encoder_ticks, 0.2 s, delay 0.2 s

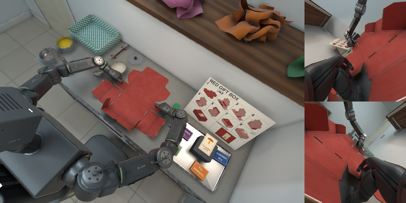R joints 54 35 -64 49 126 -69 -96, 570 -189 11, 2 34 -94, 7 94 34, 28, tips 13 11 90, 13 68 91, 5 36 62, -9 33 56, -18 33 50. L joints 46 40 -57 65 119 -59 -85, 553 167 13, 6 -34 -94, -15 93 -34, 29, tips 13 -11 91, 13 -68 91, 5 -37 63, -8 -34 56, -18 -33 51. Torso joints 685. Base. Camera 206 -308 967, 37 19 -91, 61 -79 8
2659,2446,1325,2603,3477,1260,952,28,13,11,90,13,68,91,5,36,62,-9,33,56,-18,33,50,2572,2499,1397,2790,3397,1373,1081,29,13,-11,91,13,-68,91,5,-37,63,-8,-34,56,-18,-33,51,685,0,0,2048

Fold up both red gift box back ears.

2663,2459,1307,2675,3472,1301,1003,28,13,12,90,13,68,91,5,37,62,-9,33,56,-18,33,50,2584,2494,1385,2829,3375,1397,1131,29,13,-11,91,13,-67,91,5,-37,62,-9,-34,56,-18,-33,51,685,0,0,2048
